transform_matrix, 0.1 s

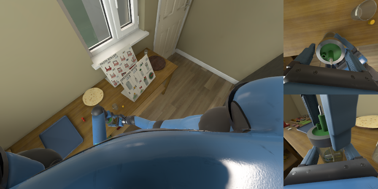R 345 218 72, 23 95 -21, 97 -23 -1, 69. L 345 219 125, 0 0 -100, 25 -97 0, 90. Base. Camera 92 -14 956, 45 -10 -89, -22 -98 0
right matrix: 0.053 0.973 0.225 0.345 0.203 -0.231 0.951 0.218 0.978 -0.005 -0.210 0.072; gripper: 0.069
left matrix: 0.969 0.248 0.000 0.345 0.248 -0.969 -0.003 0.219 -0.001 0.003 -1.000 0.125; gripper: 0.090
base: 0.000 0.000 0.000

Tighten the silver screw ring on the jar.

right matrix: 0.055 0.973 0.225 0.345 0.202 -0.231 0.952 0.219 0.978 -0.007 -0.210 0.071; gripper: 0.056
left matrix: 0.892 0.452 0.000 0.345 0.452 -0.892 -0.003 0.220 -0.001 0.003 -1.000 0.125
